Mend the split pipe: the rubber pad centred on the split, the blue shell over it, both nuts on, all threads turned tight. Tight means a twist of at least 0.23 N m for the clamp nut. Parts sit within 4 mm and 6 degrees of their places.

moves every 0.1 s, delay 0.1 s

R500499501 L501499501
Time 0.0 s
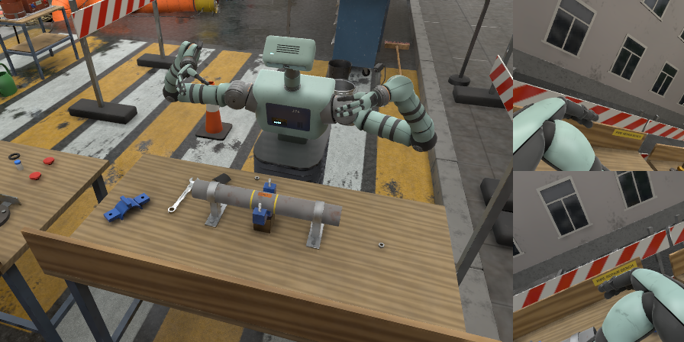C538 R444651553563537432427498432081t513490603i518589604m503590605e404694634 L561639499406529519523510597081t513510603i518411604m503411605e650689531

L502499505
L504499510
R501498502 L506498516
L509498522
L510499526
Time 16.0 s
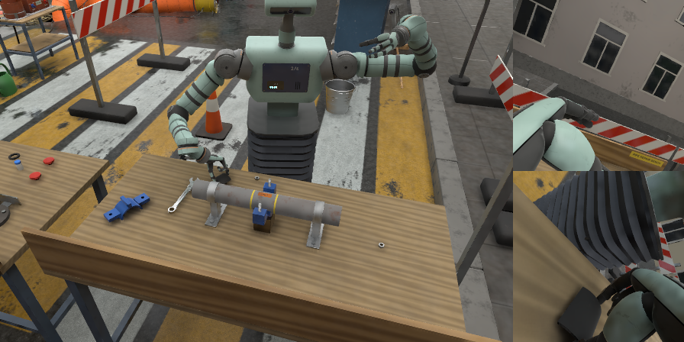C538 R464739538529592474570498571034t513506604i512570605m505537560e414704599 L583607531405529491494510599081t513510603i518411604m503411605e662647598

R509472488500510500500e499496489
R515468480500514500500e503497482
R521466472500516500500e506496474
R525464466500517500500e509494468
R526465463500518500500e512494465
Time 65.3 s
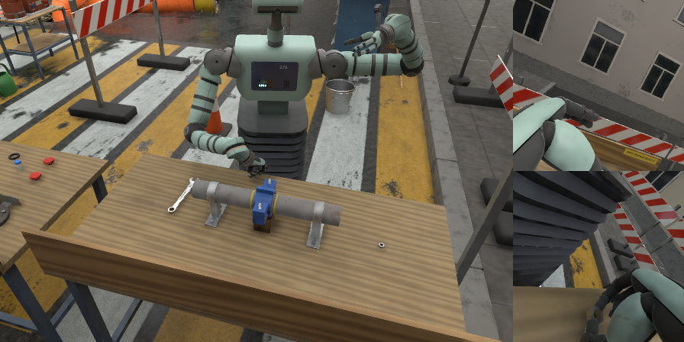C538 R500739538500600499590500544006t515525590i515551592m505537555e433713578 L572607534405528492494510599081t513510603i518411604m503411605e651647601

R505457474500516500500e503482475
R508457465500518500500e506478471
R509459460500518500500e510476470
R509462456500519500500e514476471
R510466454500519499500
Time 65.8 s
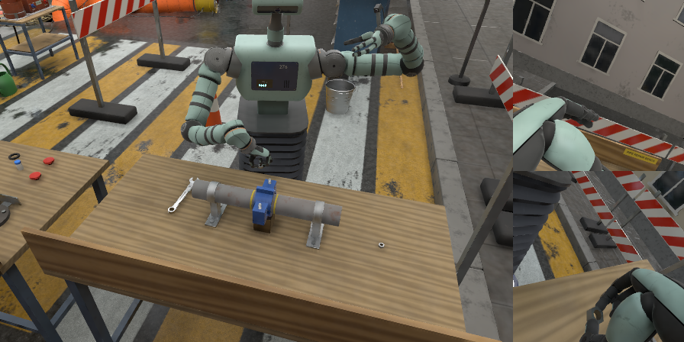C538 R503717522499600500599501515006t515525590i515551592m505537554e435702563 L572607534405528492494510599081t513510603i518411604m503411605e651647601

R510470453499518499500
R509475455499517500500
R508483461499515500500
R506490468498512500500
R504499478499508500500
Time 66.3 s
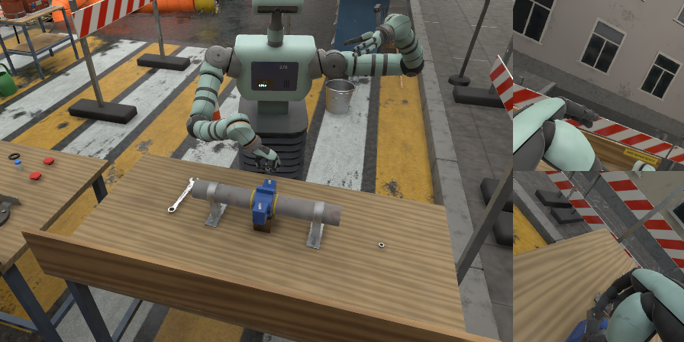C538 R509703500500600501599501485006t515525590i515551592m505537554e444689550 L572607534405528491494510599081t513510603i518411604m503411605e651647601

R502505487499505500500e512501499
R500504494499503500500
hold
hold
R499499502499500500500
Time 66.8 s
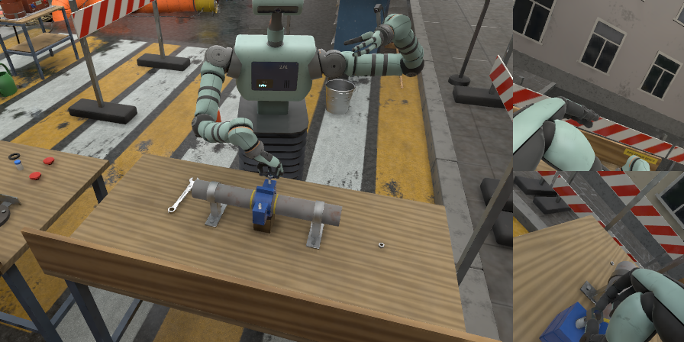C538 R511704490500600501596501474006t515525590i515551592m505537554e449687549 L572607534405528492494510599081t513510603i518411604m503411605e651647601

hold
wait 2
R499499501
hold
R499500501
R498501501
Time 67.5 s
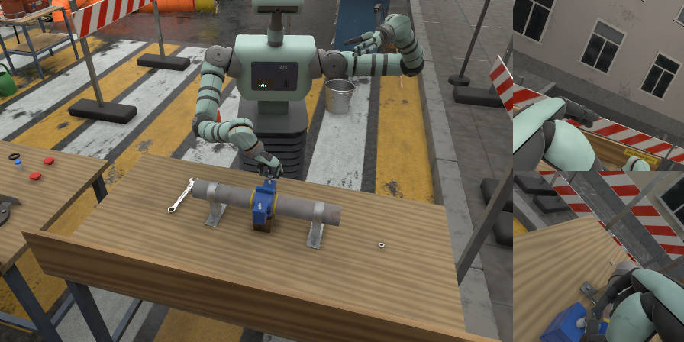C538 R511704490500600500596500474006t515525590i515551592m505537554e449688549 L572607534405528492494510599081t513510603i518411604m503411605e651647601

R498501501
R498501501
R499502501
R499503501
R499503501
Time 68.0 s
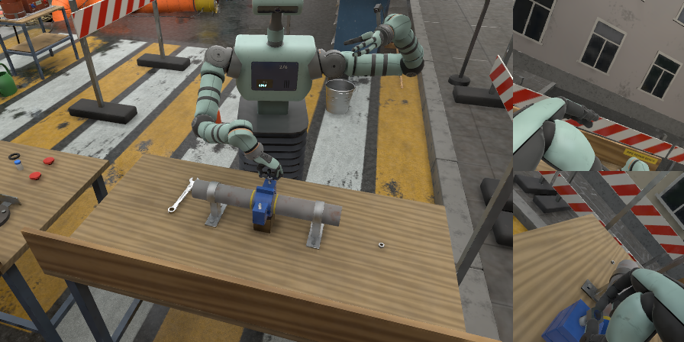C538 R510706490500600500596500474006t515525590i515551592m505537554e449688549 L572607534405528492494510599081t513510603i518411604m503411605e651647601

R499503501
R499504501t502503499
R499503501
R499501501
hold
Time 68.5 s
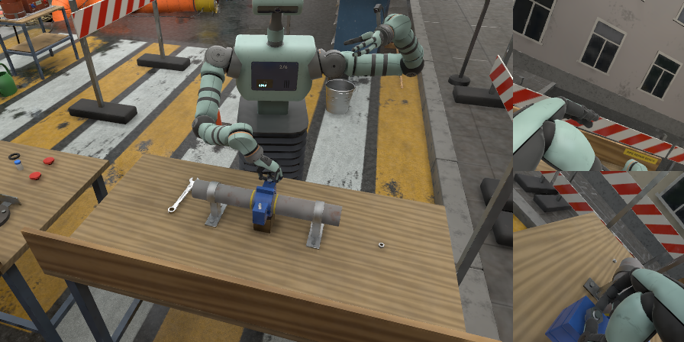C538 R510708490500600500596500474006t516525590i515551591m505537554e449690550 L572607534405528492494510599081t513510603i518411604m503411605e651647601

hold
Rt500502499i500498499
Rt499500500i500499500
Rt500499500i500501500
Rt500498500i500502500
Rt500497500i500502500
Rt500498500
R496498503
R490498504t500501500i500502500m500499504
R490499499t499502500m500500505
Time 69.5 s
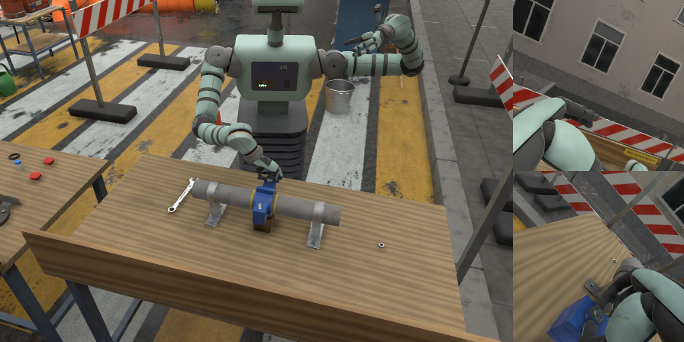C538 R510708490499600500596500474011t516522591i515553592m505537554e448690550 L572607534405528492494510599081t513510603i518411604m503411605e651647601

R498500489i500499499m500500504
R506499490
R514498502m500500501
R511498513m500500502
R502498521
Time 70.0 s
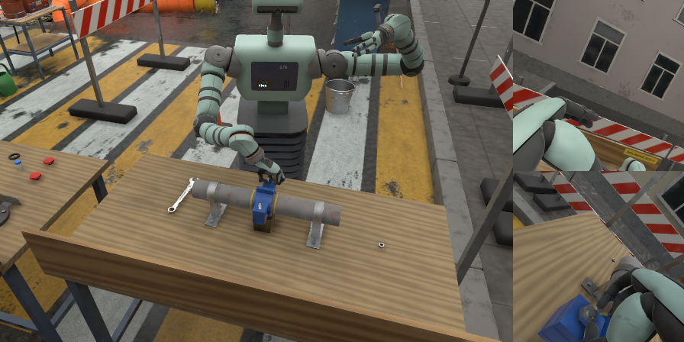C538 R511708488499600500596501474012t511521591i515555591m505537559e451688549 L571607534405529492494510599081t513510603i518411604m503411605e651647601

R494499517t505503499
R486498502m500500501
R488499489t501501499m500500501
R497499481m500500501
R505500486
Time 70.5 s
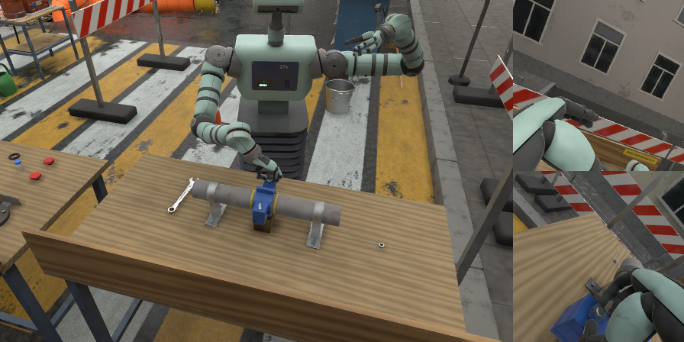C538 R509708490500600500597500474010t515524590i514557592m505537561e447690551 L572607535404528491494510599081t513510603i518411604m503411605e651647601

R513499501t499499500
R511498514m500500501
R502497522
R494498518t506502499e492511508
R486498503
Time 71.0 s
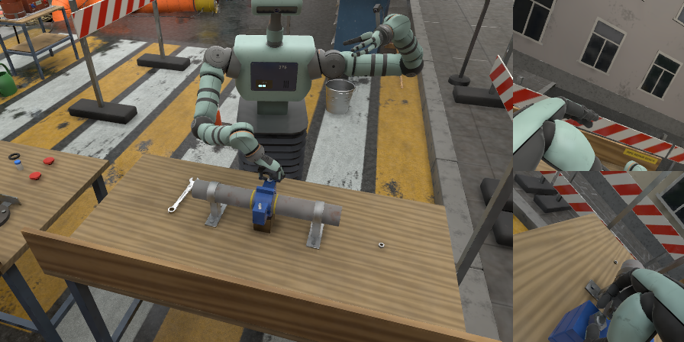C538 R511708492500600500596500474012t512522591i515555591m505537562e448690550 L571607533405529492494510599081t513510603i518411604m503411605e650647601

R488499489t501501500
R497500480
R505500485
R513498501
R511498514
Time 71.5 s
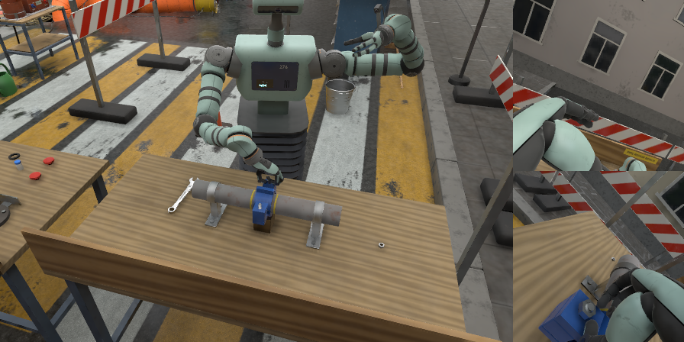C538 R510709487500600500597501474010t515524591i515556591m505537562e450688549 L572607533405529492494510599081t513510603i518411604m503411605e651647601

R502498522
R494498518t505502499
R486498502t504502499
R488499488t501501499
R497500481
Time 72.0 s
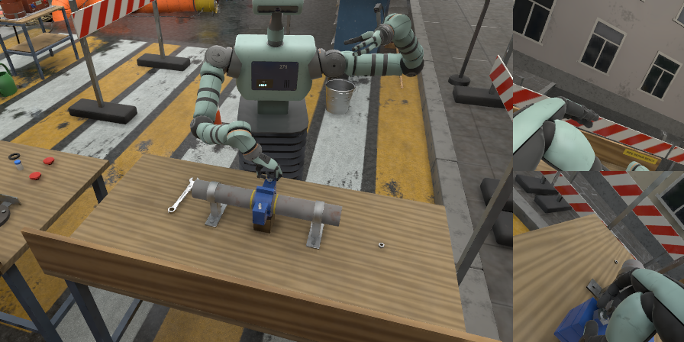C538 R509708492500600500597500474011t515523590i515557592m505537562e447691551 L572607535404528491494510599081t513510603i518411604m503411605e651647601

R505500486t499500500
R513498501
R511497514
R502497522
R493498518t505502499
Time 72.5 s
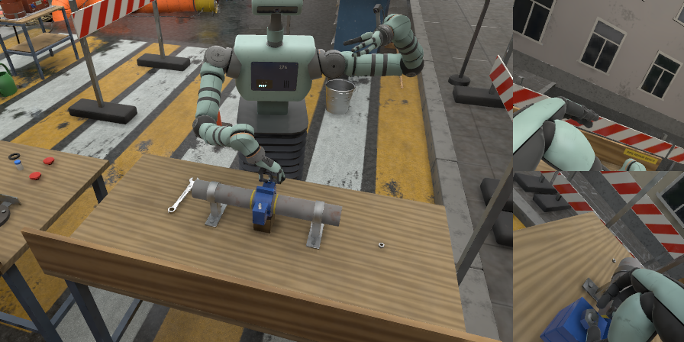C538 R512708490499600500596500474012t510521591i515555591m505537562e450689549 L571607533405529492494510599081t513510603i518411604m503411605e650647601

R486498502t504503499e494504503
R488499489
R497500481t500501500
R505501485
R513499501t499500500
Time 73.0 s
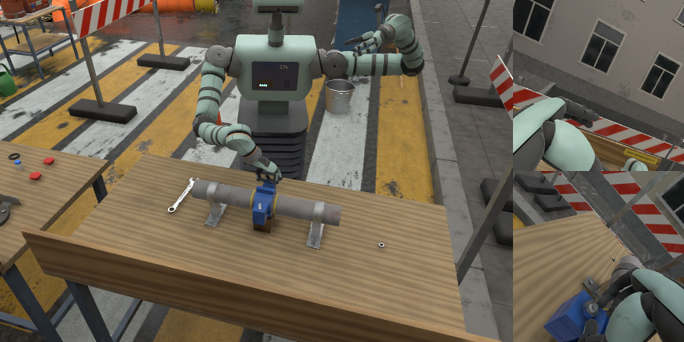C538 R509708489499600500597501474010t515524590i515556592m505537562e449689550 L572607534404528491494510599081t513510603i518411604m503411605e651647601

R511497515
R502497522
R494498518t506502499
R486498502t505502499
R488499488t502501499
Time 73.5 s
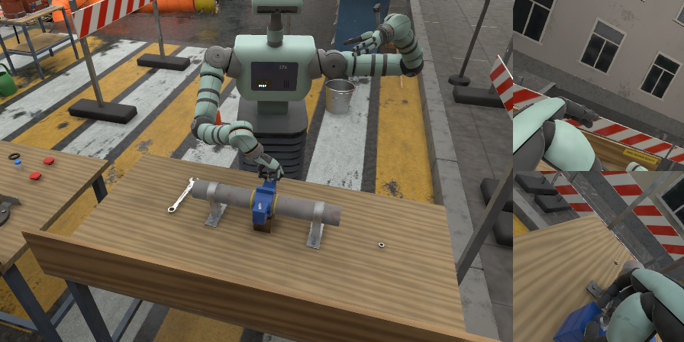C538 R510708493500600499596500474010t514523591i515555591m505537562e448692551 L572607534405528492494510599081t513510603i518411604m503411605e650648601

R497500481t499500500
R505500486t499500500
R513498501
R511497514
R502498522
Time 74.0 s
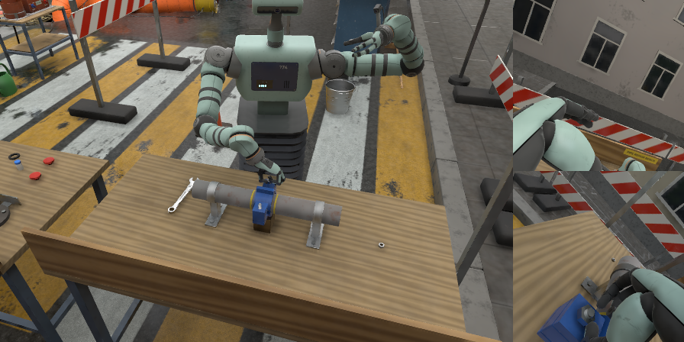C538 R512708488499600500596501474012t511522591i515555591m505537562e451688549 L571607533405529492494510599081t513510603i518411604m503411605e651647601

R493499518
R486498502t504503499
R488498489t501501500
R497499481
R505500486
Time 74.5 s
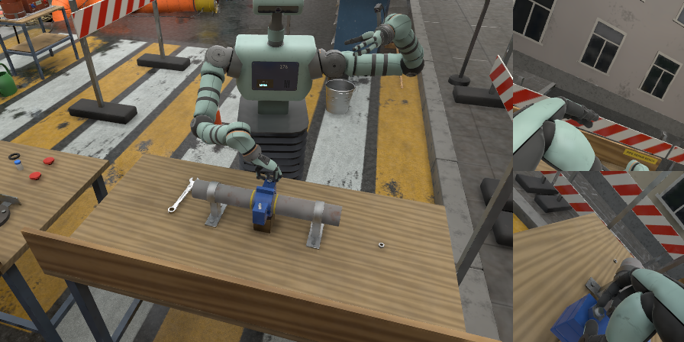C538 R509708490500600500597500474011t515524591i514557592m505537562e447690551 L572607535404528491494510599081t513510603i518411604m503411605e651647601

R513499501e513501499
R511498514
R502497522
R494498518t505502499
R486498502t504503498
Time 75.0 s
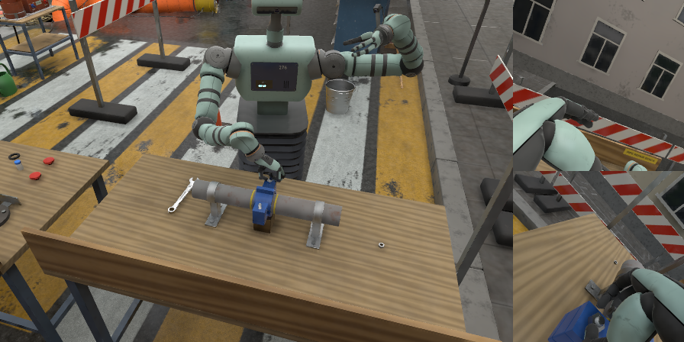C538 R511708493500600500597500474011t513522591i515555591m505537562e449691551 L571607534405529492494510599081t513510603i518411604m503411605e650648601

R487499489t501501499
R497500481
R505500486t499500500
R513499501
R511498514
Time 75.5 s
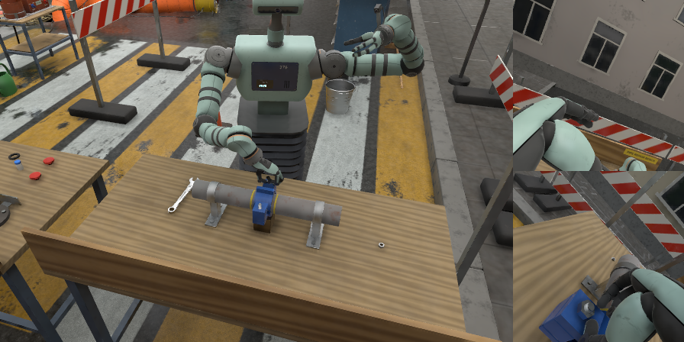C538 R510709487500600500596501474010t515524590i515556591m505537562e450688549 L572607533405529492494510599081t513510603i518411604m503411605e651647601

R502497522t501501500
R494498518t505502499
R486498502t504502499
R488499488t501501500
R497500481
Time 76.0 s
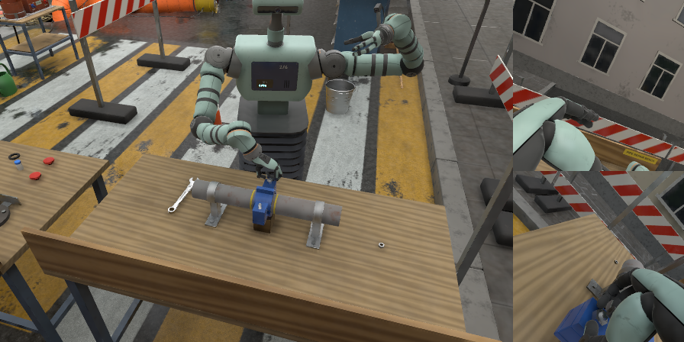C538 R509708492500600500597500474011t515523590i515558592m505537562e447691551 L572607535404528491494510599081t513510603i518411604m503411605e651648601

R505500486
R513498501
R511497514
R502497522t501501500e495512509
R494499518t505502499
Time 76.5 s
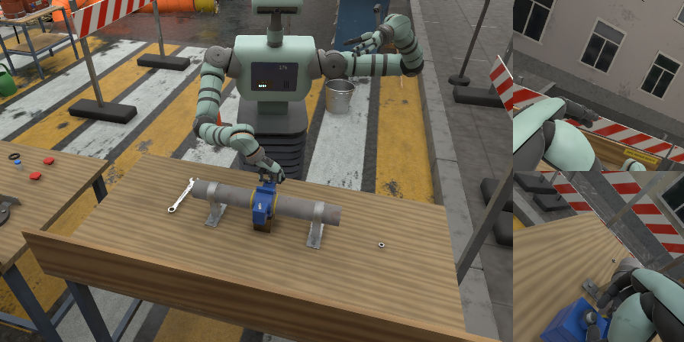C538 R511708490499600500596500474012t510521592i515555591m505537562e450689549 L571607533405529492494510599081t513510603i518411604m503411605e650647601

R486499502t504502499
R487499489t501501499
R497499481
R501500483t499500500
R501499493
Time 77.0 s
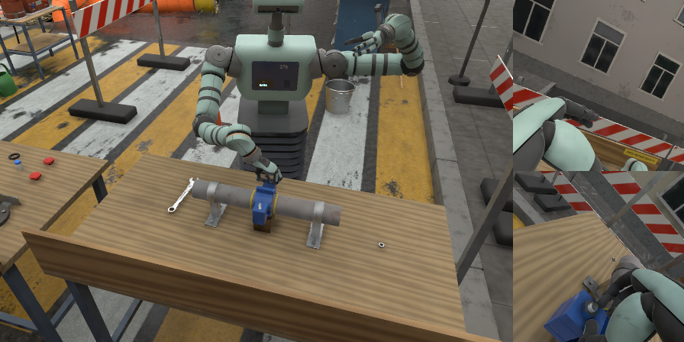C538 R509708488499600500597501474010t515524590i515556592m505537562e449689550 L572607534405528491494510599081t513510603i518411604m503411605e651647601

hold
hold
hold
hold
R507500505
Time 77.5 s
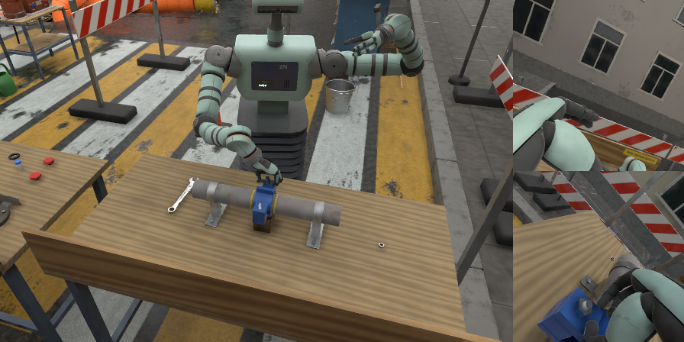C538 R509708487499600500596500474010t514523590i515555591m505537562e450688549 L572607534404528492494510599081t513510603i518411604m503411605e651647601

R513500511500501499500
R506499518
R497499521
R490499511t507503499
R485499495t503502499
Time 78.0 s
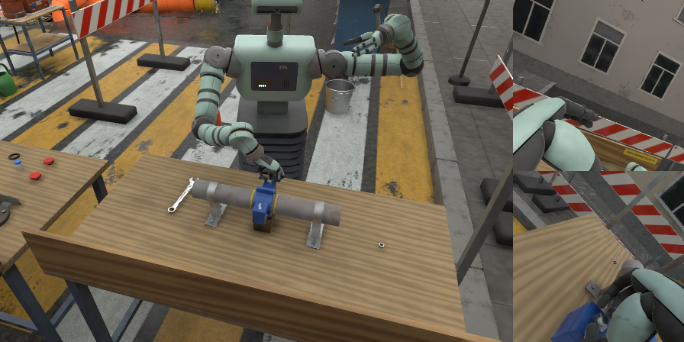C538 R511709493500600500596500473011t513523591i515555591m505537562e448692551 L572607534405529492494510599081t513510603i518411604m503411605e650647601

R492499485t501501500
R501500481t499500500
R510500493i500497499
R514498508500500500500i500499500
R506497518
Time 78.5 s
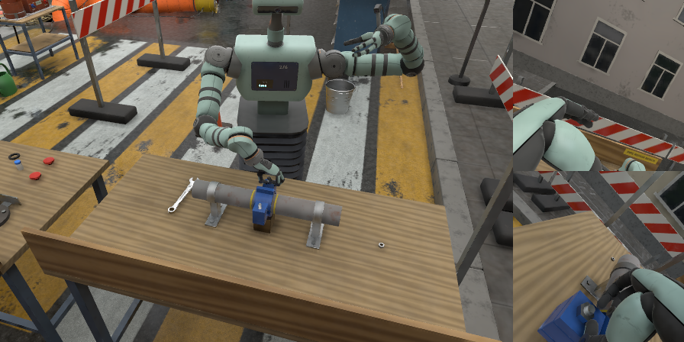C538 R511709488500600500596500473011t513523590i515555591m505537562e450689549 L572607533405529492494510599081t513510603i518411604m503411605e651647601

R497498522e493513509
R490498512t507502499
R486498495
R492499484t501500500
R500500481
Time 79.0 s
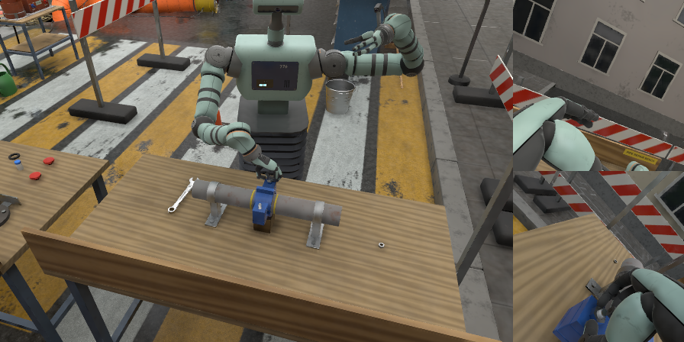C538 R509708492500600500596500473011t515524590i515558592m505537562e448692551 L572607535404528491494510599081t513510603i518411604m503411605e651647601

R510500493t499500500
R514498508t499500500
R506497519
R497498522
R490498511t506502499
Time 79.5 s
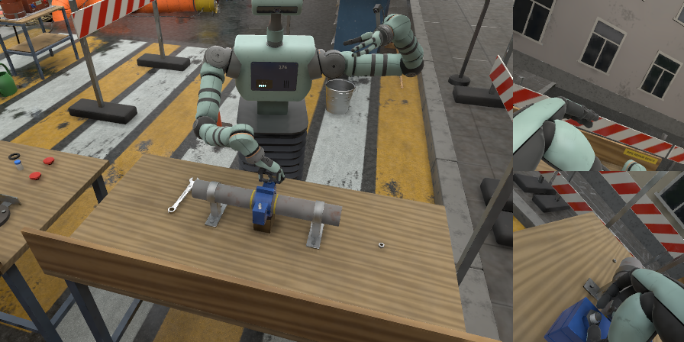C538 R511709490500600500596500473011t510522591i515555592m505537562e450690550 L571607533405529492494510599081t513510603i518411604m503411605e650647601

R485499495
R492499484t501500500
R501500481
R510500493t499500500i500497499
R514498508i500499500
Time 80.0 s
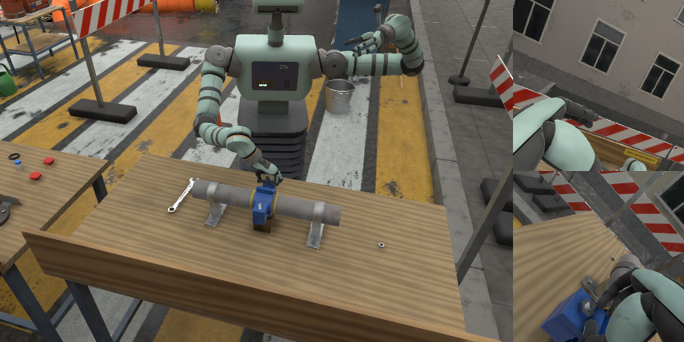C538 R509709487500600501596500473010t515524591i515556592m505537562e450689550 L572607534405528492494510599081t513510603i518411604m503411605e651647601

R506497519
R497498522
R490498512t508502499
R485498496
R493499485t501500500
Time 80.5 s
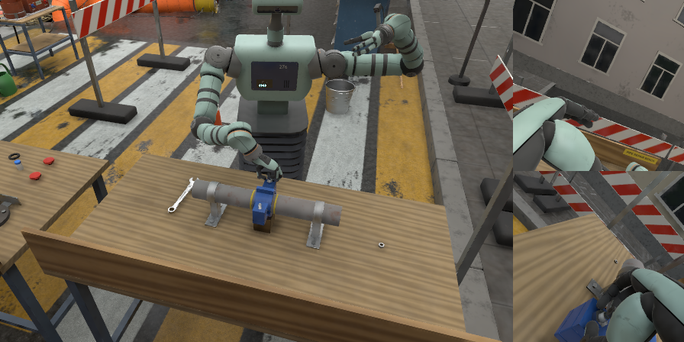C538 R509709493500600500596500473010t514524590i515556592m505537562e447692552 L572607535404528491494510599081t513510603i518411604m503411605e651648601

R500500479
R508500488i499498499
R513499506e510504501
R506497519
R499497522t502499499i500503500
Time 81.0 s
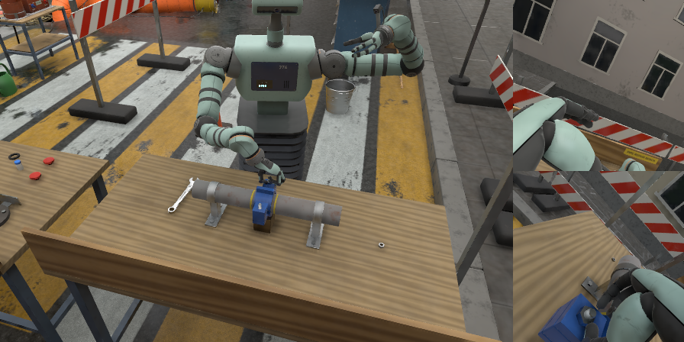C538 R511709488500600501596500473011t513522591i514555592m505537562e451689550 L571607533405529492494510599081t513510603i518411604m503411605e650647601

R497497509
R495498494
R496499491
hold
hold
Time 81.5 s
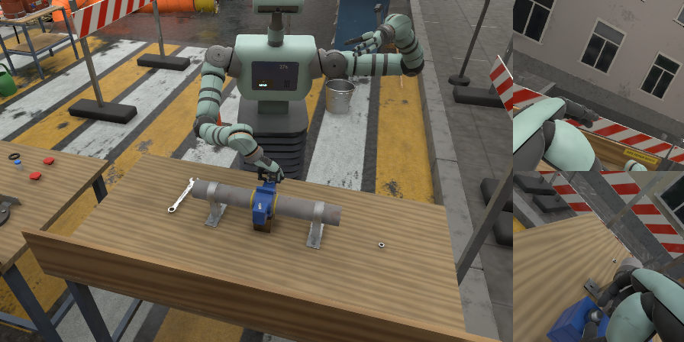C538 R511709490500600500596500473014t515521590i514558592m505537562e450690551 L572607534404528492494510599081t513510603i518411604m503411605e651647601

hold
hold
hold
hold
hold
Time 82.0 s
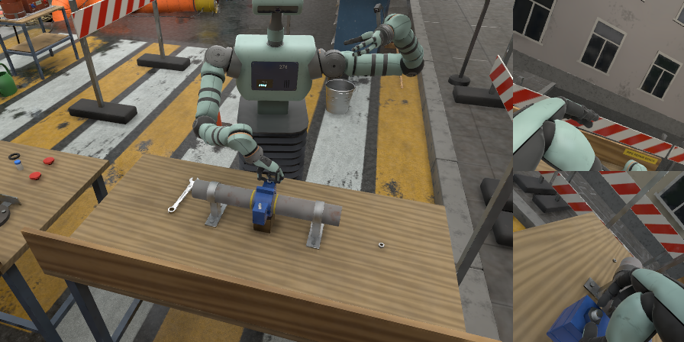C538 R510709490500600500596500473014t515521590i514558592m505537562e449690551 L572607534405528492494510599081t513510603i518411604m503411605e651647601

hold
hold
hold
R499499502499493498500
R499499502499486497500
R499499502499484498500
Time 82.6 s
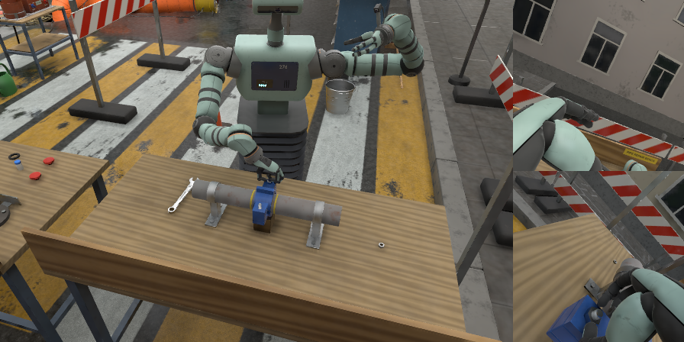C538 R510709490500600500597500475014t515521590i514558592m505537562e450690551 L572607534405528492494510599081t513510603i518411604m503411605e651647601

R499499502500484499500
R500498501500484499500
R500498501500484500500
R499498502500484500500
R499498502500485500500
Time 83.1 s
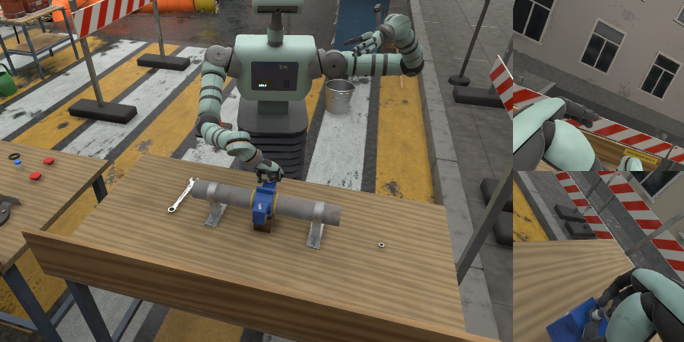C538 R510709490503600500600497508014t515521590i514558592m505537562e453685547 L572607534405528492494510599081t513510603i518411604m503411605e651647601

R499498501500491500500
hold
hold
Rt500503500i500497500
Rt500505500i500495500
Ri500495500
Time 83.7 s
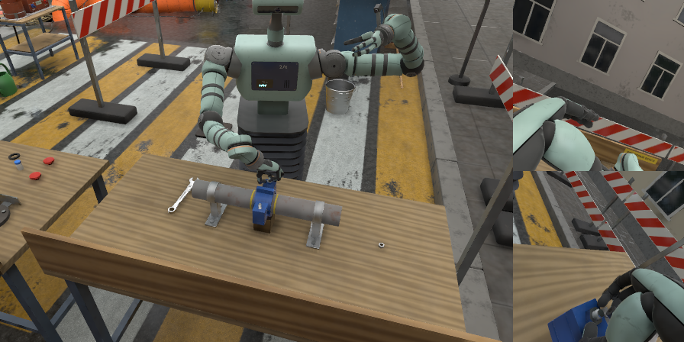C538 R510709490503600501597497522014t515521590i514558592m505537562e456682546 L572607534405528492494510599081t513510603i518411604m503411605e651647601

Ri501495500
Ri501495500
Rt500497500i501495500
Rt500502499i500496498
Rt501512494i502488492m500500498
